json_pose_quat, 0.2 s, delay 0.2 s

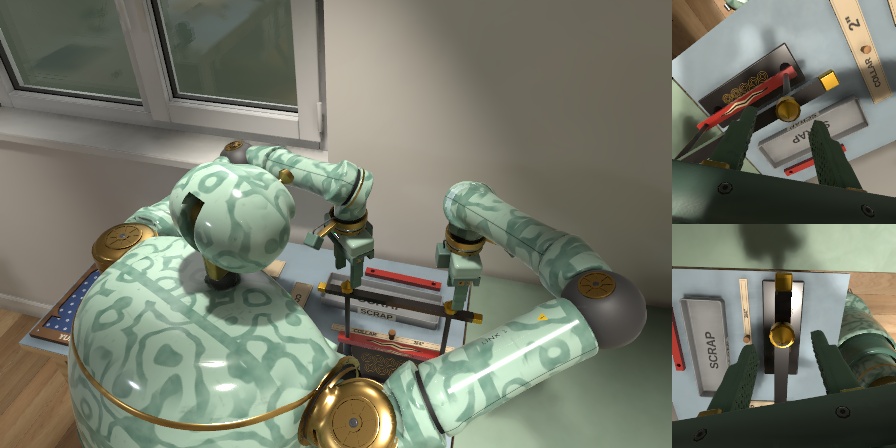R 464 -173 303, 0 -1 -100, -80 -60 0, 50. L 381 21 305, 0 0 -100, 39 92 0, 50. Base. Camera -201 -424 1032, 60 49 -64, 62 -78 -1
{"right": {"position": [0.464, -0.173, 0.303], "rotation": [0.003, 0.896, -0.445, 0.003], "gripper": 0.050}, "left": {"position": [0.381, 0.021, 0.305], "rotation": [0.001, -0.198, -0.980, -0.002], "gripper": 0.050}, "base": [0.000, 0.000, 0.000]}

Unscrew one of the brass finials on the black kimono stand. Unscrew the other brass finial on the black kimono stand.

{"right": {"position": [0.464, -0.173, 0.300], "rotation": [0.006, 0.895, -0.445, -0.001]}, "left": {"position": [0.382, 0.021, 0.302], "rotation": [0.000, -0.196, -0.981, -0.003]}}
